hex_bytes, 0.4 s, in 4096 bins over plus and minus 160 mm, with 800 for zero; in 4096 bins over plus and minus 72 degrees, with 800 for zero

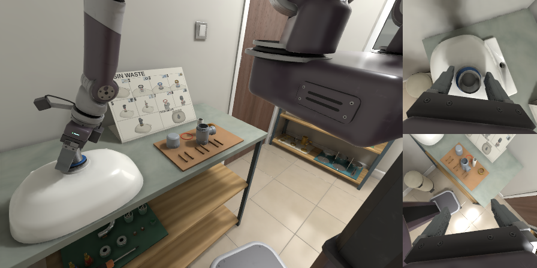R 340 40 687, -42 90 10, -9 -15 98, 94. L -336 324 396, -48 86 -13, -20 4 98, 70. Camera 458, 3 50 86, 100 -6 0

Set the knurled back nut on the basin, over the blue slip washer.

8008008008008008000008567F577D80080080040A
